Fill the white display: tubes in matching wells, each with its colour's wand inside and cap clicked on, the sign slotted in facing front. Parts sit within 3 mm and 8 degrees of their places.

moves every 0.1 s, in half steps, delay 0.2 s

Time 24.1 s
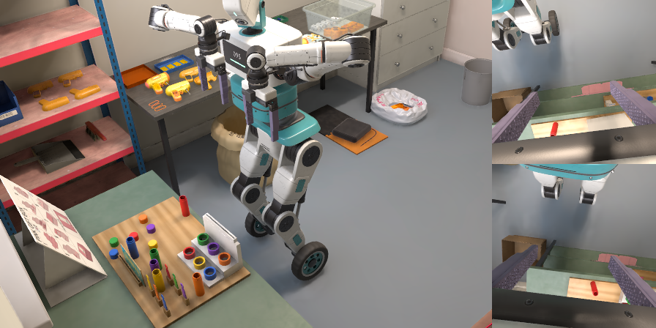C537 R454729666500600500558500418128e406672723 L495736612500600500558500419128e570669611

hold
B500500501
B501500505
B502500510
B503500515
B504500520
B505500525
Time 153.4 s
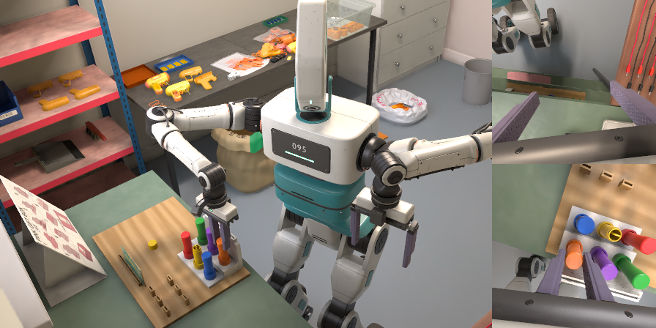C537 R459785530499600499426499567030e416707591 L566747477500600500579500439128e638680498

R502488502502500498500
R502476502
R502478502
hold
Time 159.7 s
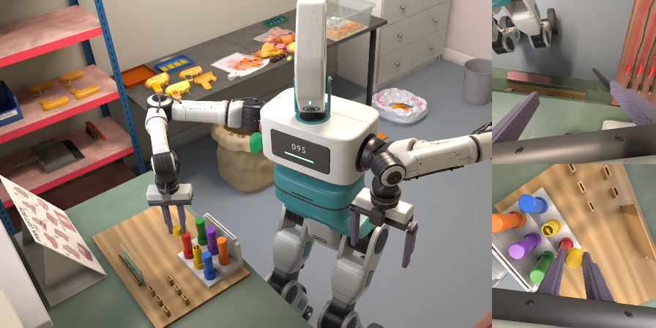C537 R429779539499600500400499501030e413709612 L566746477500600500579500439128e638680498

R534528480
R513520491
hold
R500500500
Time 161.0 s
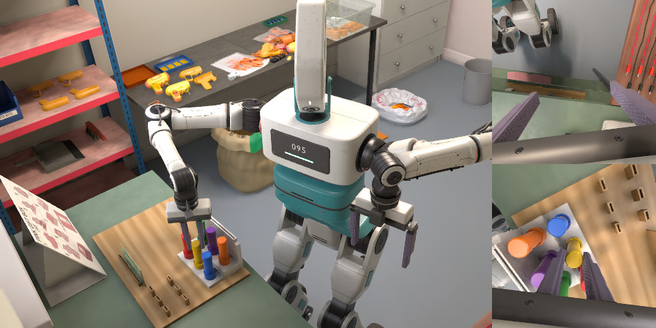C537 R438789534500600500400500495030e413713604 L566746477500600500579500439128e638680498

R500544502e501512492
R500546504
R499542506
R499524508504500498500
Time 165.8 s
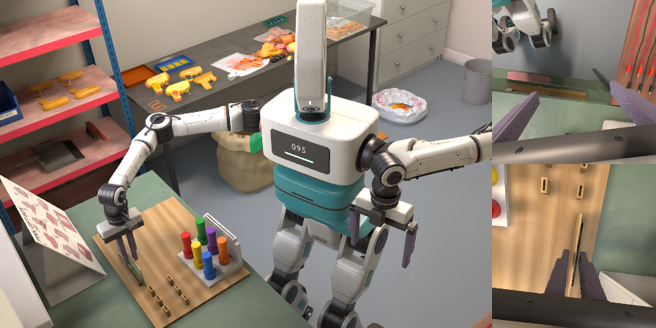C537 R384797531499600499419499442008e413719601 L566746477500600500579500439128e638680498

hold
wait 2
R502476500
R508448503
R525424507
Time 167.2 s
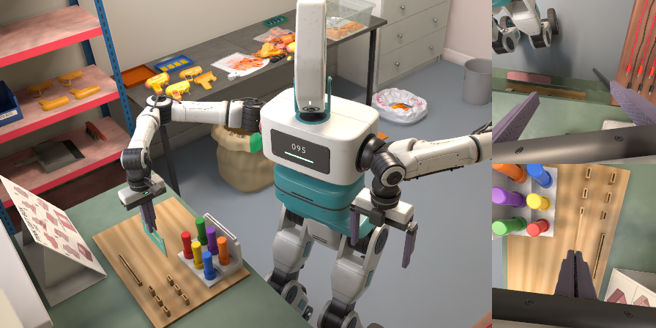C537 R411767538499600499420499440002e413706614 L566746477500600500579500439128e638680498

R606474523502498498500
R606476523e505478494
R606482523500498498500e505476490
R602494523e504482484
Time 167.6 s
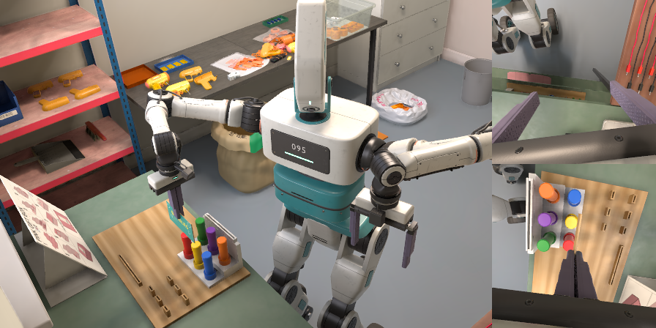C537 R434761543499600499421498439002e414703615 L566746477500600500579500439128e638680498

R592508520500498496500e505488474
R565524513e502496480
R536530506
R516522504
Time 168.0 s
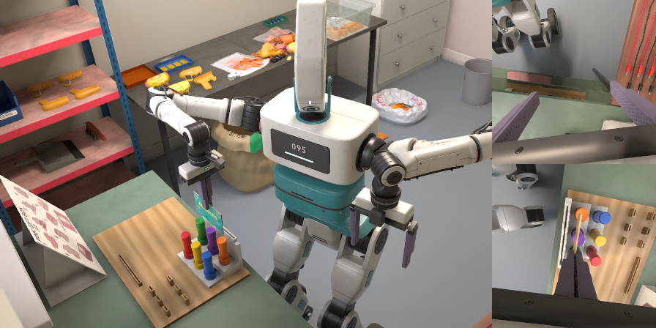C537 R454760548499600499421499438002e414700611 L566746477500600500579500439128e638680498

hold
hold
hold
R498506500
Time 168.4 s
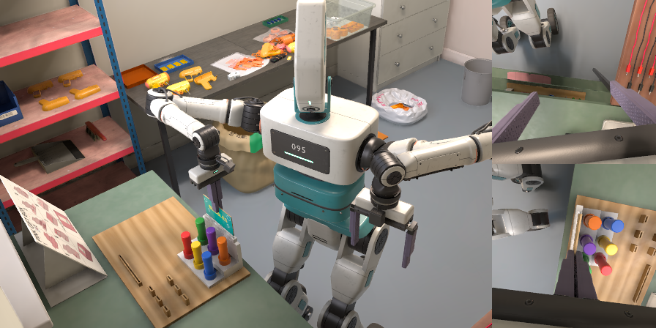C537 R457764549500600499421500438002e414701611 L566746477500600500579500439128e638680498

R498512500502500502500
R498514500
R500516500
R500520500
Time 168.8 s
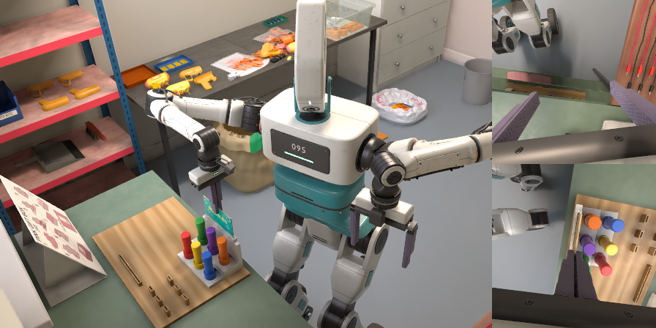C537 R457766548499600500421500438002e414701610 L566746477500600500579500439128e638680498

R500522498500500500516
R500512500
R500504500
hold
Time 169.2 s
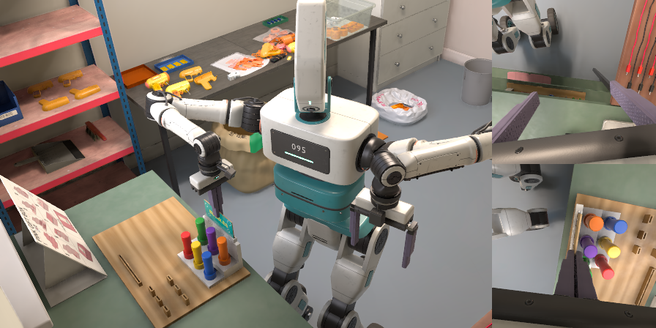C537 R457770548500600500422500438002e414703610 L566746477500600500579500439128e638680498

hold
hold
hold
hold
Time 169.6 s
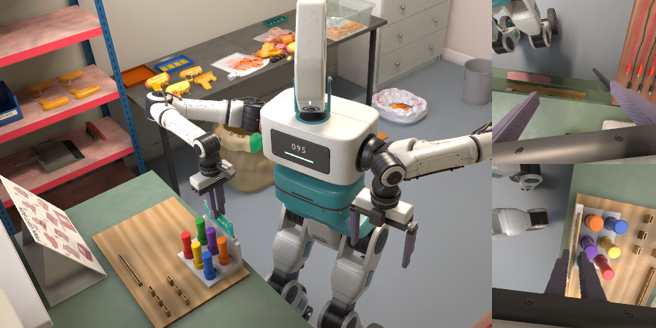C537 R457770548500600500422500438018e414703610 L566746477500600500579500439128e638680498

hold
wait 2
R500480500
R500460500500500500540
R500442500500500500540
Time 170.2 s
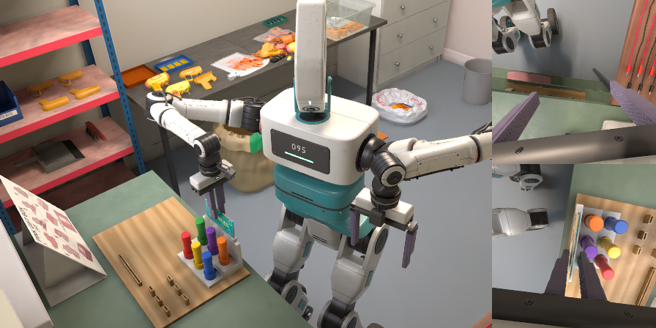C537 R457768548500600500422500438018e414702610 L566746477500600500579500439128e638680498

R500432500500500500540
R500432500500500500540
R500442500500500500540
R500460500500500500540e508478501
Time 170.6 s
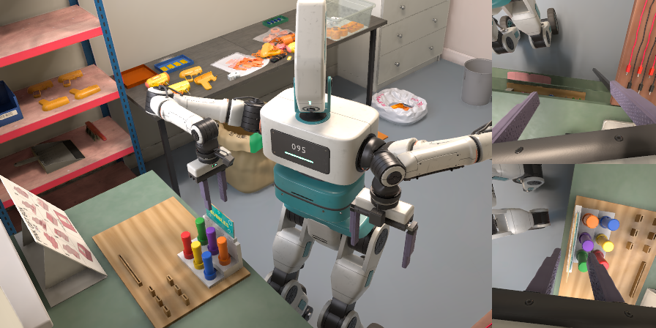C537 R457754548500600500422500438058e415697610 L566746477500600500579500439128e638680498

R500476500500500500540
R500490500500500500540
R500498500500500500525
hold
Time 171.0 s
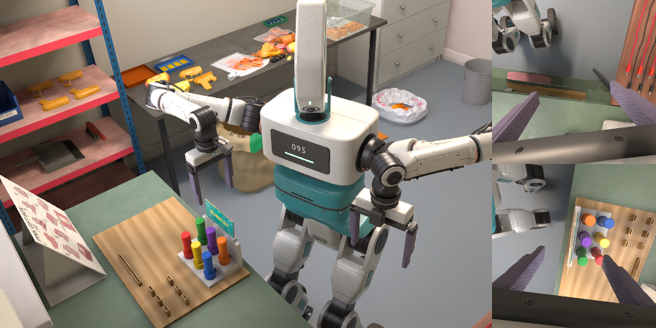C537 R457748548500600499422499438124e416694610 L566746477500600500579500439128e638680498

hold
hold
hold
hold
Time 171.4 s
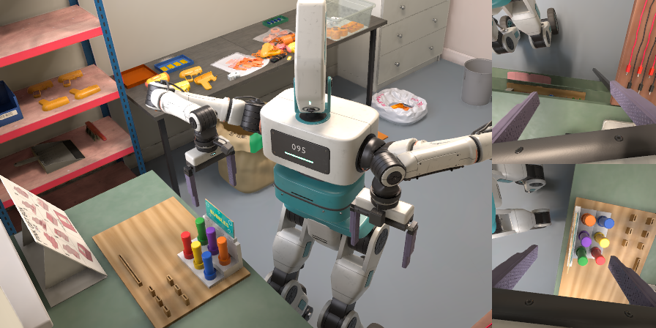C537 R457748548500600499422499438128e416694610 L566746477500600500579500439128e638680498

hold
hold
hold
hold
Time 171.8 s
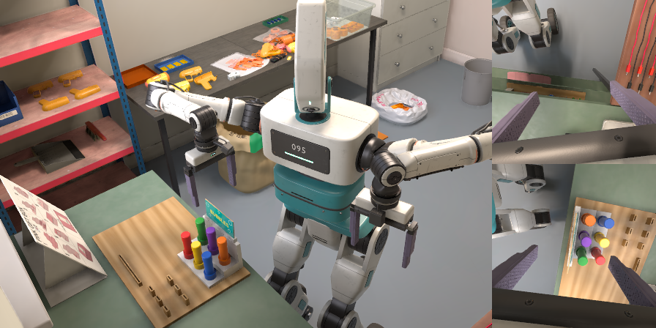C537 R457748548500600499422499438128e416694610 L566746477500600500579500439128e638680498

done
